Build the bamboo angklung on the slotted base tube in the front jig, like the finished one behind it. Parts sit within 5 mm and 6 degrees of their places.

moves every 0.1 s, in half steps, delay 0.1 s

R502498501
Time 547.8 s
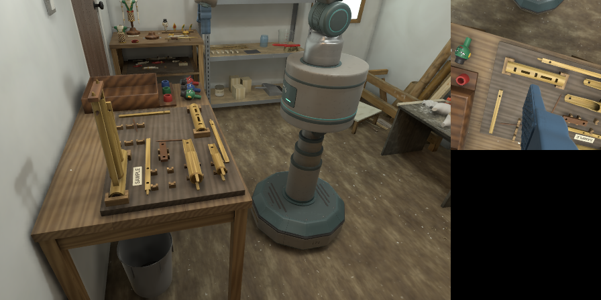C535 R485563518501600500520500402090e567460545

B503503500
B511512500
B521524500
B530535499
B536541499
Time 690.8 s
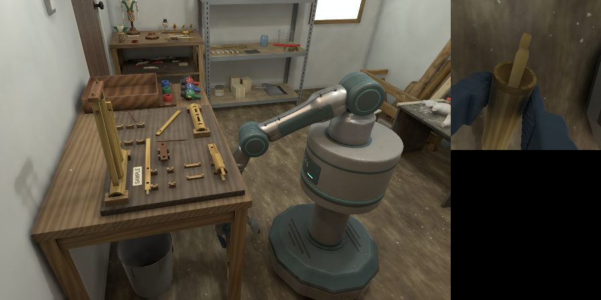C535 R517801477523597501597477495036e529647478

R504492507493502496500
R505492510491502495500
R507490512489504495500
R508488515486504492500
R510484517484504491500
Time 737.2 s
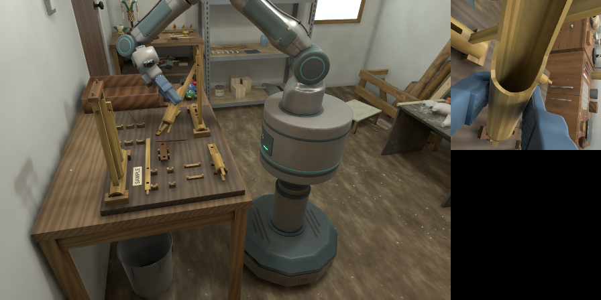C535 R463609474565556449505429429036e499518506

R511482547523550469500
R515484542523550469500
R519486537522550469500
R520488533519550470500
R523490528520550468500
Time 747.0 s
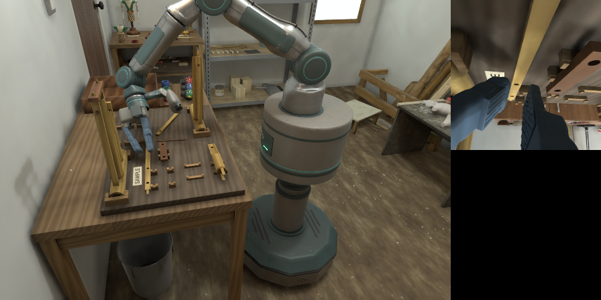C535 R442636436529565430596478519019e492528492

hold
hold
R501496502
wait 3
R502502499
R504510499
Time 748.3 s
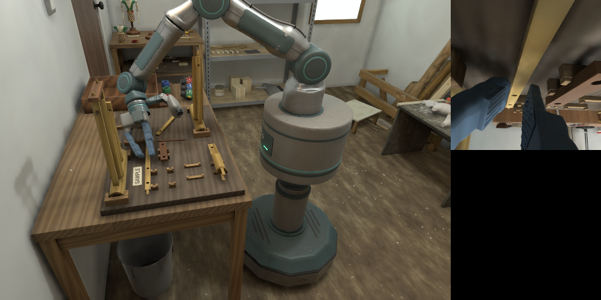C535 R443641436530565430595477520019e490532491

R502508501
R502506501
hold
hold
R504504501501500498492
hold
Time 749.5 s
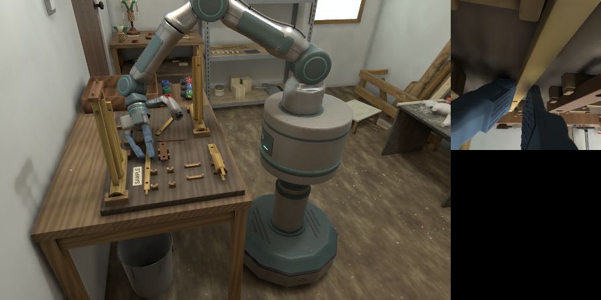C535 R442642436530565430595478520013e490533491

R504464501502504499500
R505442504507508496500
R509428511515518490500
R511426518524528482500
R518428530534538477500
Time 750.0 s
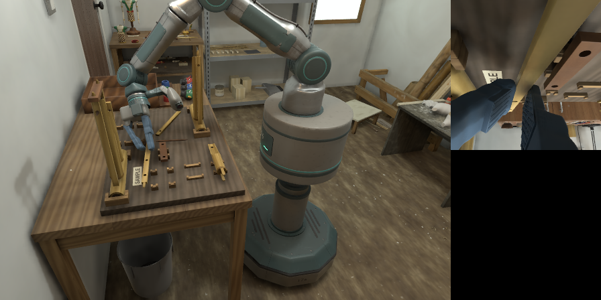C535 R443633437527568432596473512013e495524492

R522432538538544476500
R526436545540548476500
R525440549540550478500
R521442550539550482500
R517446549538552484500
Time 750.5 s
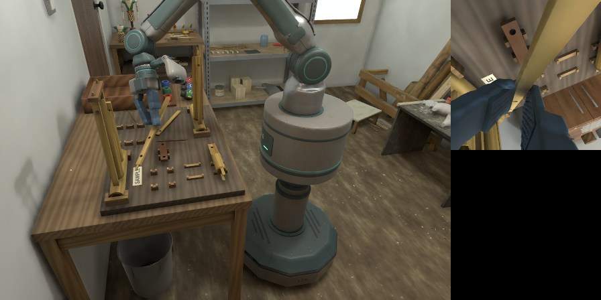C535 R449616447518583448583459463013e512505494

R513452549537554488500
R509458548536556492500
R501466548533558495500
R495474546532560497500
R490484547531560501500
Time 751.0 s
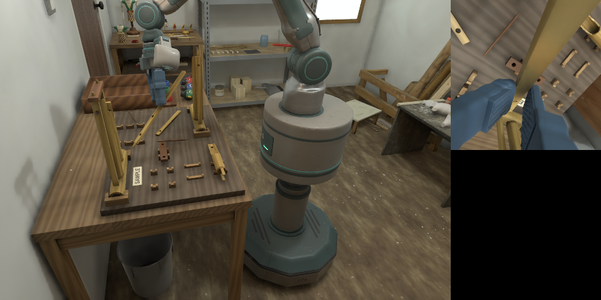C535 R451604460507595471549471417013e527495495

R487490544530560505500
R485498544529562508500
R481504544526562510500
R479510544523562513500
R481516543523562513500
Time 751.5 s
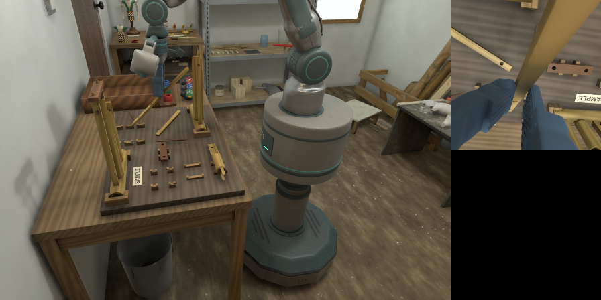C535 R447603472494600497497497400013e532493493

R481522543523562515500
R482528541522562517500
R484532541520562518500
R488534542522562519500
R487538544522562519500
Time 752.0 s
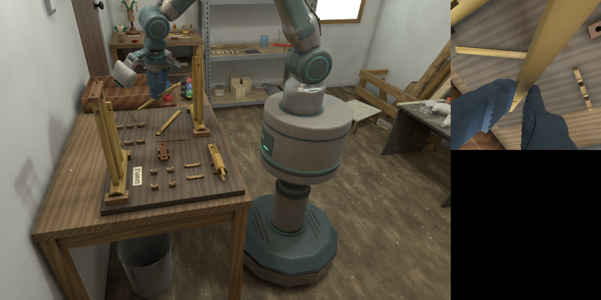C535 R441611484486596525439512421013e526497489

R487540544523560521500
R487544544523560521500
R489544545524560524500
R489546545524558524500
R490546543526556526500
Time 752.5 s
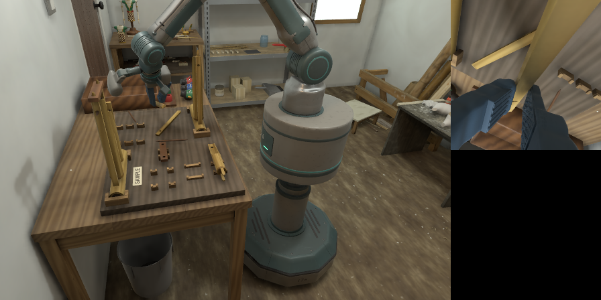C535 R438621494489587548408510462013e515505485

R488548540525556528500
R489550536527556529500
R493550531527552529500
R495546526525546528500
R497534518519534522500
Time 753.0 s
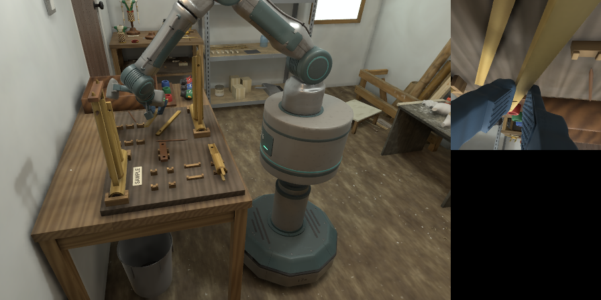C535 R434635504501570571402486515013e497525478

R499520512511522514500
R503508505504510507500
hold
R502498501
hold
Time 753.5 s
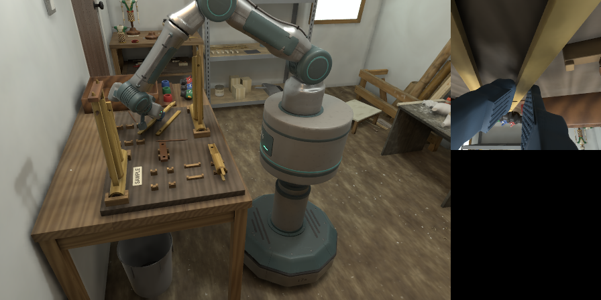C535 R434640506505565576407476528013e494530478

hold
hold
R502500501
R502502501
R502504501
R502506501
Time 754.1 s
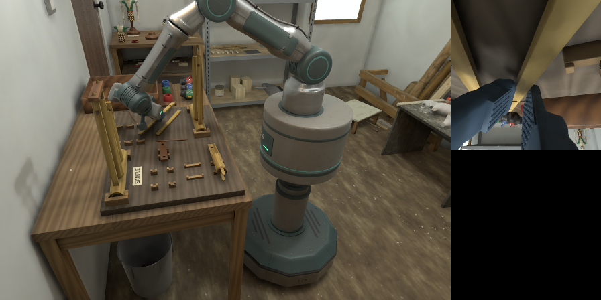C535 R434640506505565576407476527013e494530478

R502506501
R502506501
R502506501
R502508501
R502498501
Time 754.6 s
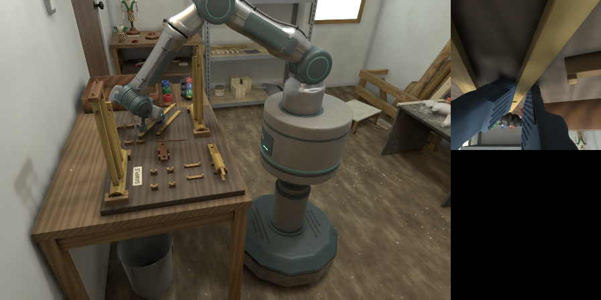C535 R434642506506565576407476527013e493532477

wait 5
R502498501500500500510
R502498501500502500507
hold
hold
hold
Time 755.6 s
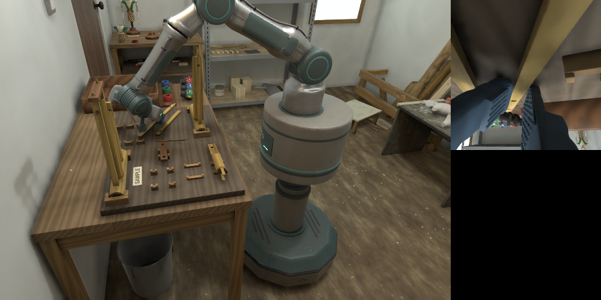C535 R434642506506565576407476528018e493532477

hold
R504496501
R504490501
R501474502500498500500
R498458501498496499500
R498452501493486494500
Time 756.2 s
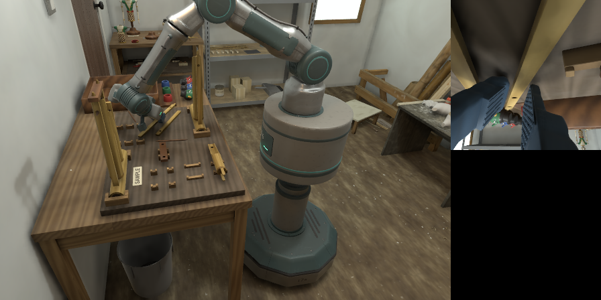C535 R434639506506565576407476527020e495529478

R498456501487476488500
R498468501480464484500
R496482499473454480500
R498490499471448477500
R498494499471448477500
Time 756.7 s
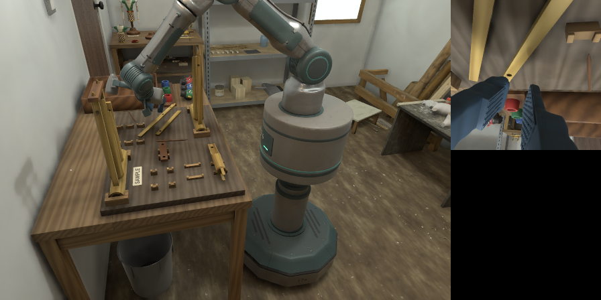C535 R433631506496575566401490505020e502518483

R498496499473446478500
R498496499473446480500
R498496499474446482500
R500498500473448484500
R502498499477448485500
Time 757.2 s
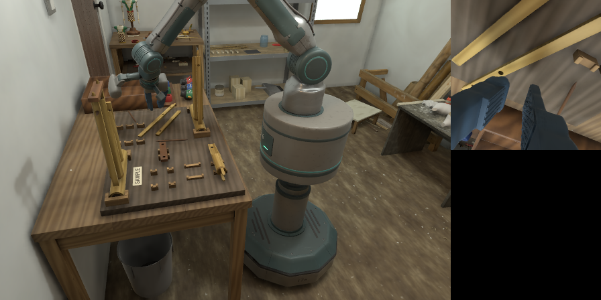C535 R432631506486590541409505459020e510508492

R500498500479450488500
R502498499482452491500
R502498501483454493500
R502498499483454495500
R502500499483456495500
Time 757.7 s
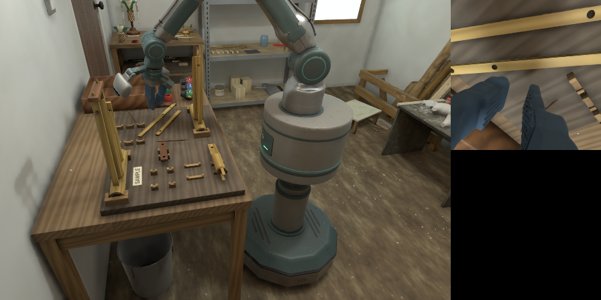C535 R432631506482597517436502423020e513504500

R502500499484456497500
R504498499485456500500
R504498499487458502500
R504500499487458502500
R505500497486456504500
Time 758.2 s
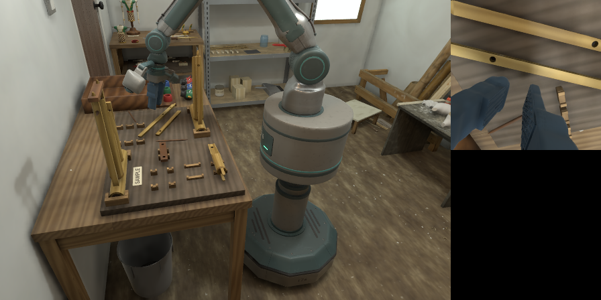C535 R432631506481598496470491405020e514503506

R504500499486456506500
R504500499485456508500
R506502500485456508500
R507502498485456510500
R507502498483454514500
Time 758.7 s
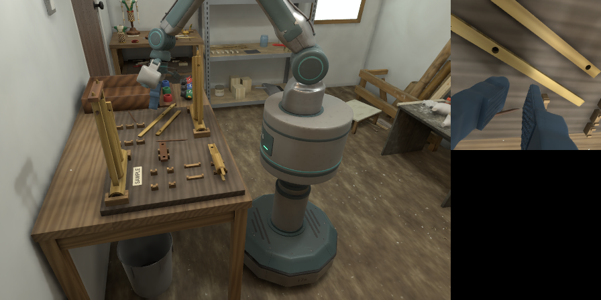C535 R433632505481595476509477403020e513504512

R507500498482452518500
R507502498482450520500
R507502496479448523500
R509504496478448525500
R511504497477448529500
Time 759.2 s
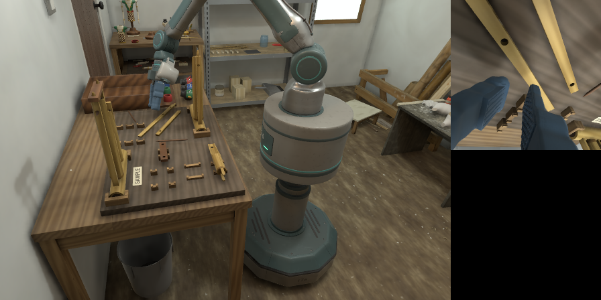C535 R434633505482586452553468422020e510508520

R511504497477448529500
R509506496477452529500
R509508496478456527500
R507506496483466522500
R505502497489478516500
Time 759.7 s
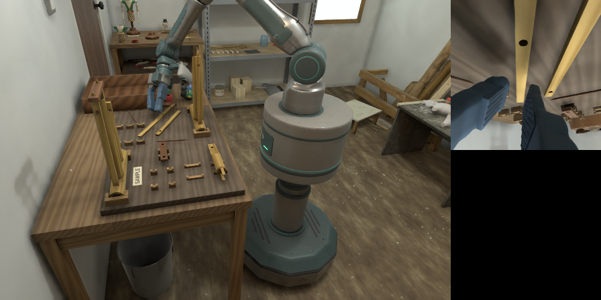C535 R436635504490568428589474463020e502520531

R505500497494490507500
hold
R502498499500500500500
hold
hold
R504502495
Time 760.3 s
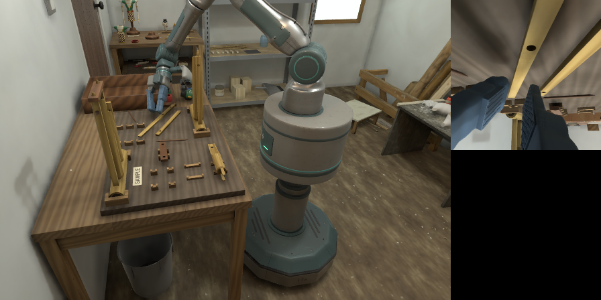C535 R436636504492565425593478471020e501522532

R503506490
R503514488500502500500
R503520488
R502522492
R501520496
